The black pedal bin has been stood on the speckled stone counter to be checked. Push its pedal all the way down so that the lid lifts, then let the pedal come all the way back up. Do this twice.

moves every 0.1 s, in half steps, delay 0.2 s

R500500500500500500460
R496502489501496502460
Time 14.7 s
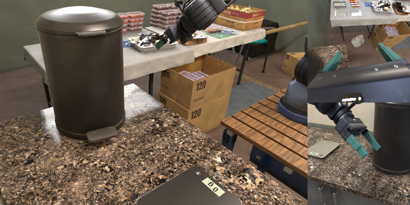C531 R519571488469559574579472555110e638468475

R492508470500488504460
R486516442502478508500
R479524418501470511460
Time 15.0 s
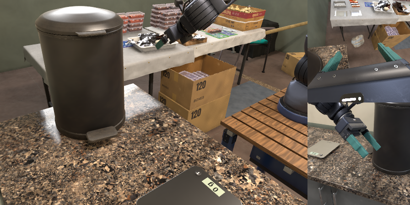C531 R519571488469559574579472555110e638468475

R473532394501462513460
R466536377500456516460
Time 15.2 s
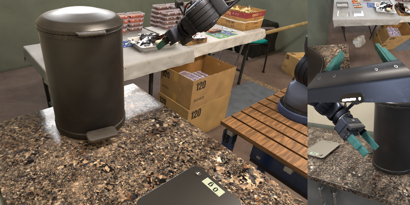C531 R518571484465559573577473558085e638468475

R463542365497452515460
R461546357494450515460
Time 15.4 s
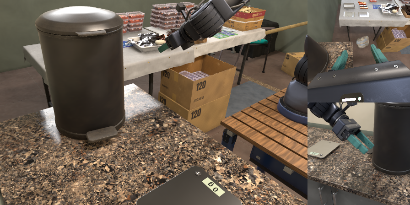C531 R516574477457557570572475565070e637468473

R459546353493450513462
R459548353491452512500
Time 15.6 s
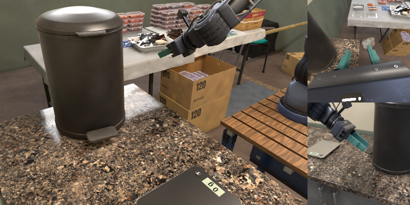C531 R513577467446555564565478573038e636469471

R458552352490452510500
R455554353489454509500
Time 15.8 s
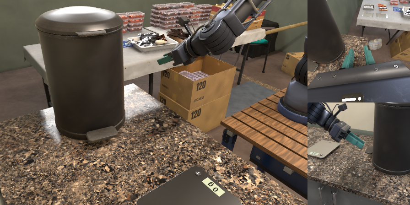C531 R510581453434553553553483583026e633470468

R453556354487454505500e451528458
R449558356486456503500
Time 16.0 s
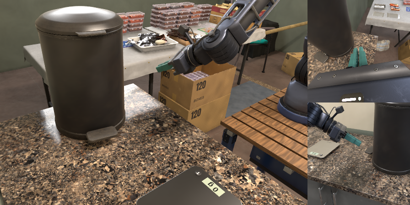C531 R507584445428553545545485588000e631471466

R448558366487460501500
R447558376487464501500
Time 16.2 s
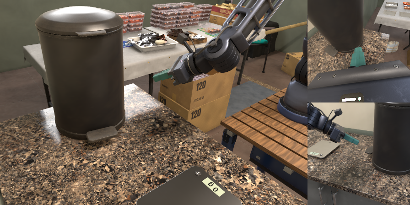C531 R504588433422553535534489593000e627473463

R448554394488468500500
R449548414490474499500
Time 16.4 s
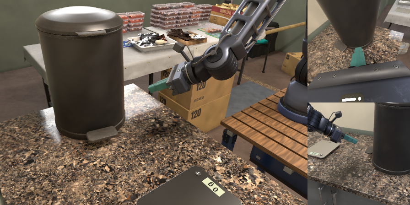C531 R500593423419553524524492597000e623476460

R454542434492480498500
R461534451492486498500
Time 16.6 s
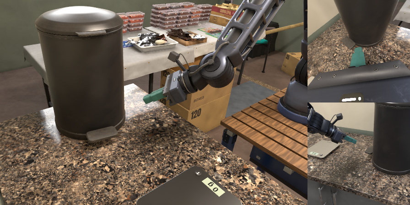C531 R496597413417554515515495599000e618478457

R472524467495490498500
hold
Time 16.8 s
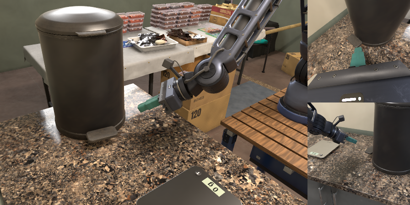C531 R492601408417555509509498600000e614481456

hold
hold
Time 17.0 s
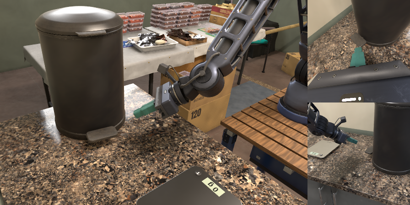C531 R490603404417556505506499600000e611483455

R498500501
hold
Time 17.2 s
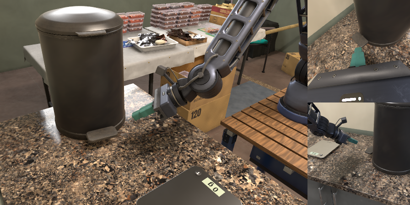C531 R489604403417556504505500600000e610484455

hold
R489502501
R476504502
R452510504
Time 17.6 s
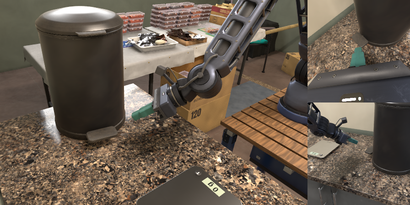C531 R489604404417556504505500600000e610484455

R431514504
R416524506
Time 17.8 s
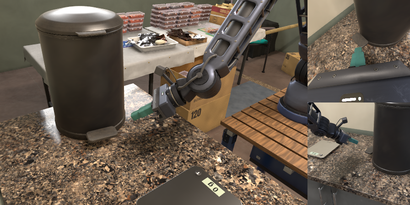C531 R488604404417556504505500600000e609484455

R411532504
R418538505
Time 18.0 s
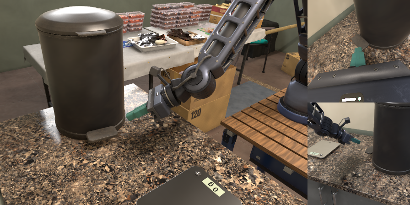C531 R483605404417556504505500600000e606486454

R433544503
R452544504
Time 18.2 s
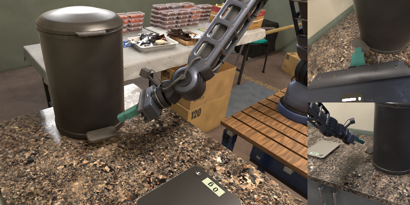C531 R477607404417556504505500600000e602489453

R470542503
R482538501
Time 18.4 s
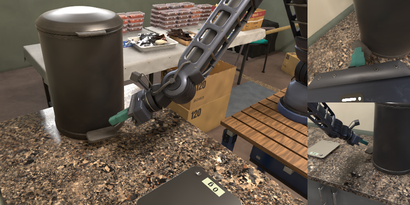C531 R471610404417556504505500600000e597493452

R493538499
R497538499
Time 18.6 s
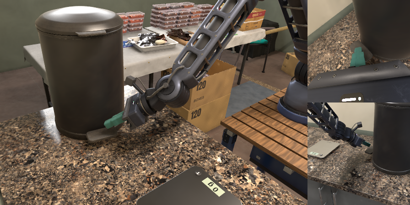C531 R467614405417556504505500600000e594496452

R500536500
R502536499
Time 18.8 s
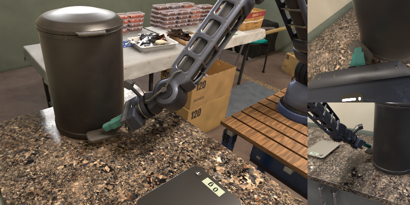C531 R467617405417556504505500600000e592498451

R502536499
R502542499
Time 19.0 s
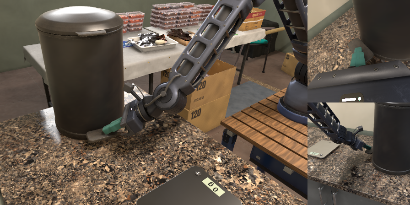C531 R466619405417555504505500600000e590499451

R501544502
R501540502
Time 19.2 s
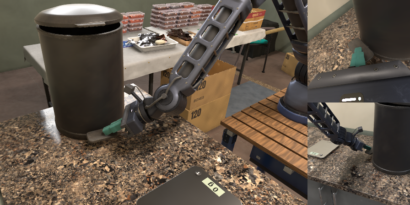C531 R467620405416554504505500600000e590500451

R499538503
R499534503e488514491
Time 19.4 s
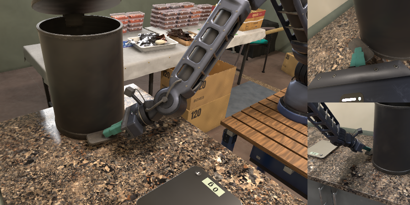C531 R467622404416554504505500600000e589501451

R499530503
hold
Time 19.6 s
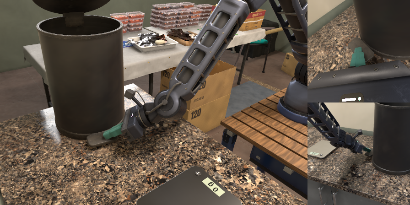C531 R467624404416554504505500600000e588501450

hold
hold
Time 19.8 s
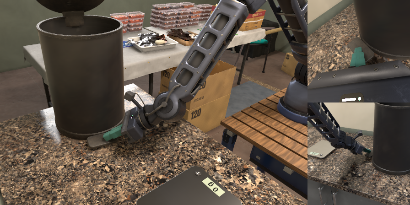C531 R467626405416554504504500600000e587503450

hold
R501504502
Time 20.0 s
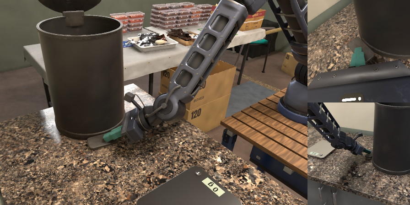C531 R467626405416555504504500600000e587503449

R501496502
R499488503
R498480501
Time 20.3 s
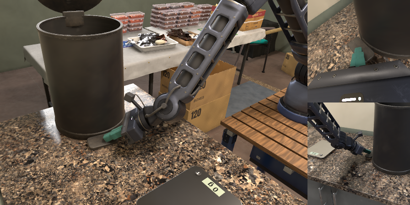C531 R467626405416555504504500600000e587503449

R500472500
R500472500
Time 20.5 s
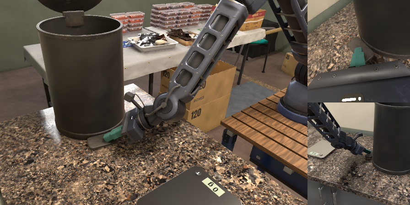C531 R467626405417555504505500600000e587502450

R500472500
R500474500
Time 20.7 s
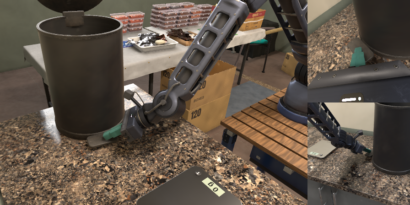C531 R466624405417555504505500600000e588501450

R500476500
R500480500
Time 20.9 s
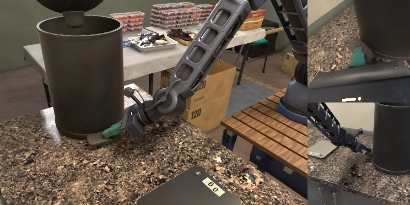C531 R466622405417556504505500600000e589500450

R500482500
R500484500
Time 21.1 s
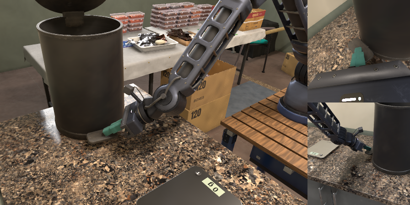C531 R467620405417556504505500600000e590499450

R500486500
hold
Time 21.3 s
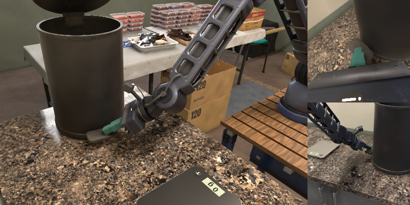C531 R466619405417556504504500600000e591498451

R500500500
R500508500
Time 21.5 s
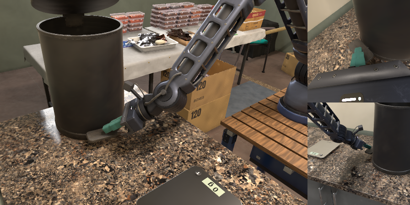C531 R467617405417556504505500600000e592498451

R500520500
R500528500
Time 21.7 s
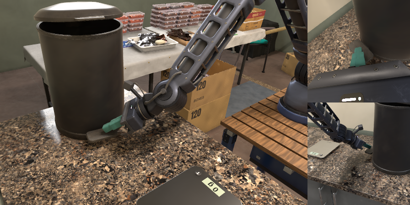C531 R466617405417556504505500600000e592498451

R501534502
R500536500
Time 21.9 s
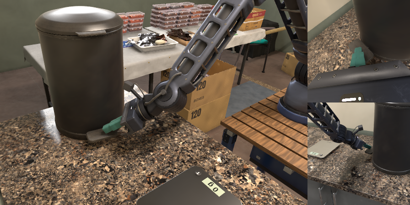C531 R466618405417556504505500600000e591498451

R502544499
R502550499
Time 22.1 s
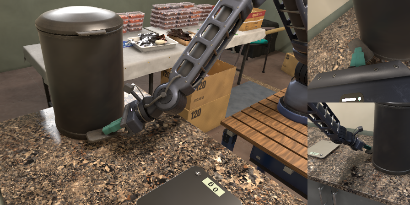C531 R466619405417555504505500600000e591499451

R501546502
R501542502
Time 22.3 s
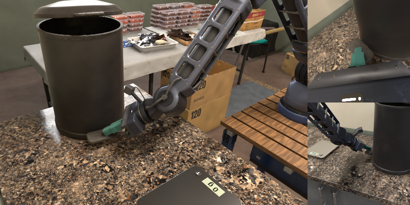C531 R466621405416554504505500600000e590500450

R499536503
R500530500
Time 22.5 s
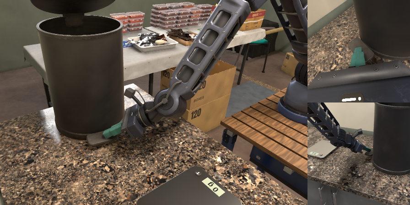C531 R467623405416554504505500600000e588501450

hold
R500516500
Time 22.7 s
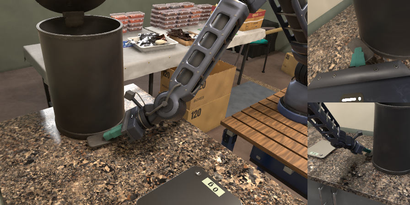C531 R467625405416554504505500600000e587502450

hold
hold
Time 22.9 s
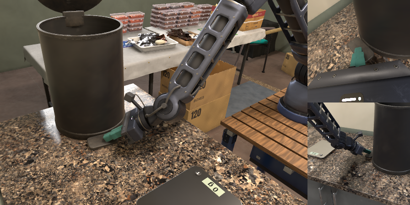C531 R467626405416554504505500600000e587503450

R501506502
R499498503
R499490503
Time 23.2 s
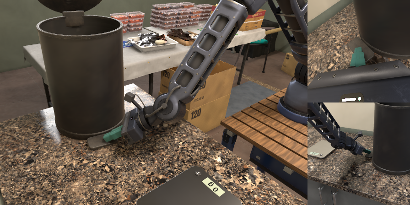C531 R467626405416554504505500600000e587503450

R498480501
R499472498
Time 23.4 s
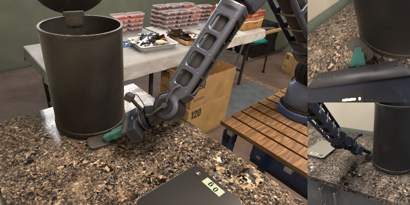C531 R467626405417555504505500600000e587502450

R501470497
R502472499
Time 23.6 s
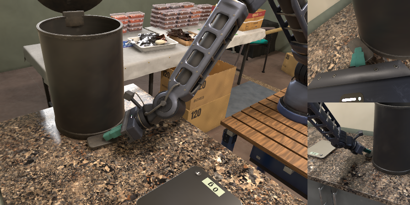C531 R466625405417555504505500600000e588502450

R502474499
R500474500
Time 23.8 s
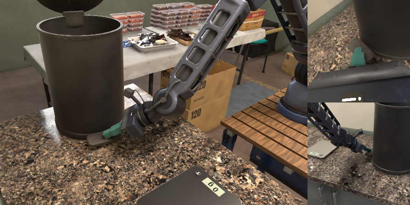C531 R466622405417556504505500600000e589500450

R500472500
R503466496
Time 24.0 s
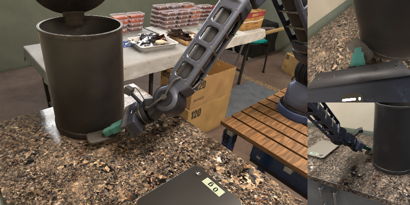C531 R467620405417556504505500600000e590500451

R509460492500500500540
R523452480500500500540
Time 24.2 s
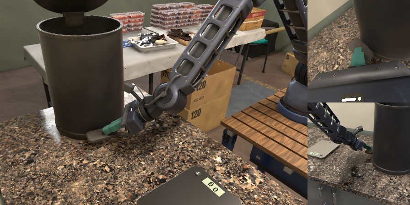C531 R467618405417556504505500600000e591499451

R537442468500500500540
R558436447500500500540
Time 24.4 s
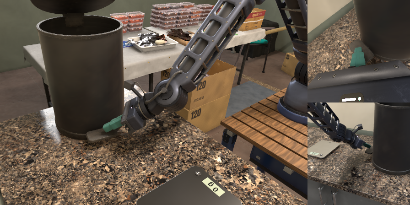C531 R467615404417556504505500600001e592497451

R573436434500500500540
R583438424500500500540
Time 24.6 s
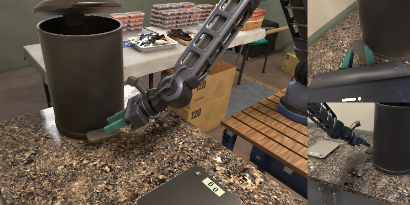C531 R470611402417556504504500600044e595495451

R582448426500500500537
R570458438e551474481
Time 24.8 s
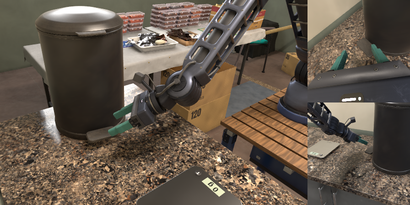C531 R476606396417556504504500600083e600492450

R555470451
R534482467
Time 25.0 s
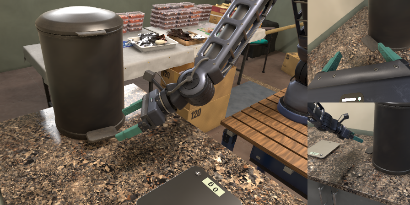C531 R482602391417556504504500600110e604489449

hold
hold
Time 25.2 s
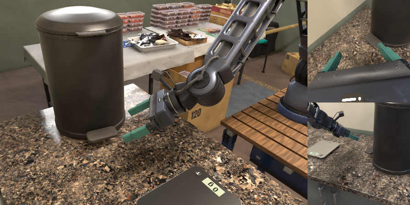C531 R487599387417555504504500600110e608487448

hold
hold
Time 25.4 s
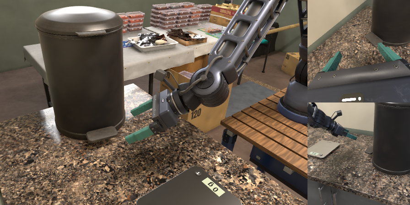C531 R488599386417556504504500600110e609486447

hold
hold
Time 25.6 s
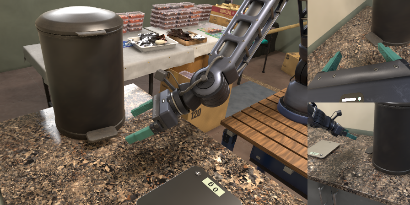C531 R488599386417556504504500600110e609486447

hold
hold
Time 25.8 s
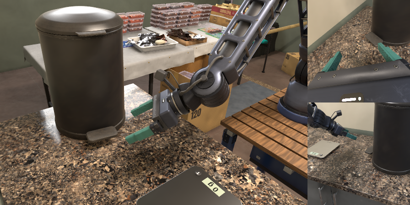C531 R488599386417556504504500600110e609486447

hold
hold
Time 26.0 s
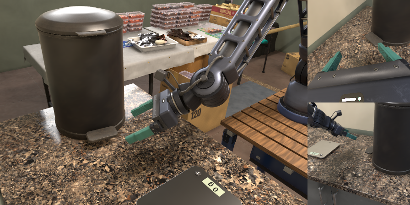C531 R488599386417556504504500600110e609486447

hold
hold
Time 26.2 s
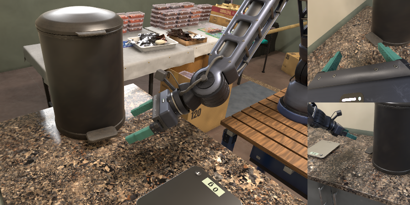C531 R488599386417556504504500600110e609486447

done
